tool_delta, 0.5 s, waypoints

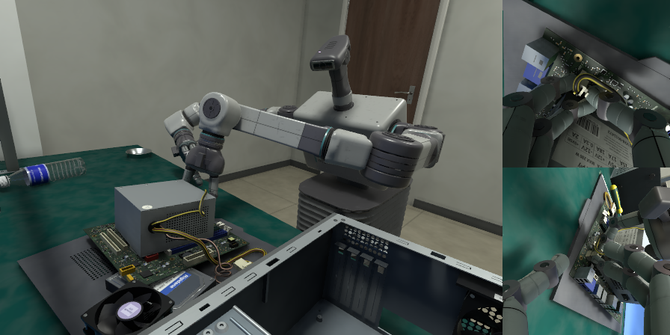R -135 274 750, 41 44 -80, -4 -87 -49, 34, tips 0 -26 145, 12 25 146, -12 25 146. L -126 309 630, -24 95 -17, 94 19 -29, 0, tips 0 8 144, 12 -16 148, -12 4 143. Camera 355, 2 31 95, 100 -5 0

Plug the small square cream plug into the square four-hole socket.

R500500500t500500500i500500500m500500500 L498500505498510498500t500473483i500529486m500514491
